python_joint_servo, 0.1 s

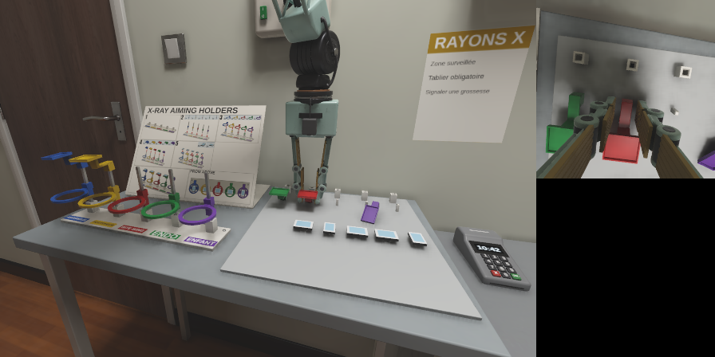R joints 24 42 102 3 33 -28, 760 -311 39, 5 0 -100, 4 -100 0, 32. Torso joints 50. Camera 135 -400 284, 90 30 -31, 31 -95 -1
arm.servo_j([0.413, 0.730, 1.788, 0.044, 0.577, -0.489])
arm.gripper.move(0.032)
torso.move(0.050)

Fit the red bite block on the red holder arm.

arm.gripper.move(0.000)
